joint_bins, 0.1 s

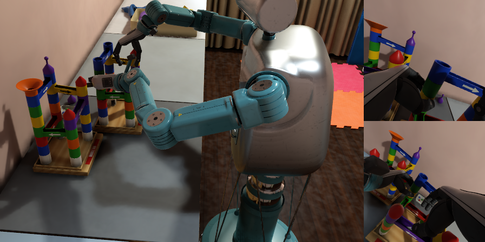R joints 89 40 -65 101 60 -80 53, 589 -153 1016, -1 13 -99, 99 11 0, 46, tips 15 16 124, 21 77 125, 4 77 125. L joints 76 10 -76 79 8 -51 136, 679 -78 964, 43 -77 -47, -87 -49 0, 31, tips 14 -23 124, 20 -69 125, 4 -69 125. Torso joints 254. Base. Camera 173 1119 1663, 12 -81 -57, -98 -18 4

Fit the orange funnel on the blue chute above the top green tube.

124 128 127 131 125 130 132 123 128 128 128 128 128 128 128 128 128 128 128 128 128 128 128 128 42 128 128 128 128 128 128 128 128 128 128 128 128 128
